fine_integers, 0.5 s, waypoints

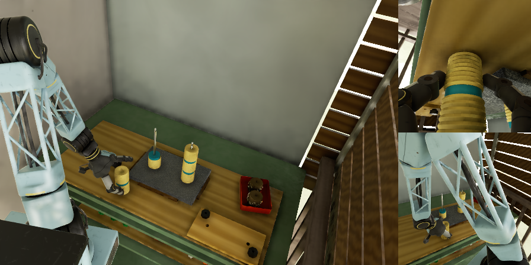R 461 -27 55, 8 -52 -85, 99 16 -1, 52, tips 0 -39 176, 30 121 160, 0 36 178, -30 121 161. Camera -345 -345 1062, 77 3 -64, 13 -98 12
46116,-2684,5492,17324,20417,-4995,5200,0,-3946,17578,3034,12077,16008,0,3584,17782,-3034,12057,16064

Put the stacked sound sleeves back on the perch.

46414,-2913,10587,17268,20451,-4978,3633,0,-2104,17156,3034,10589,17033,0,768,16969,-3034,10579,17078
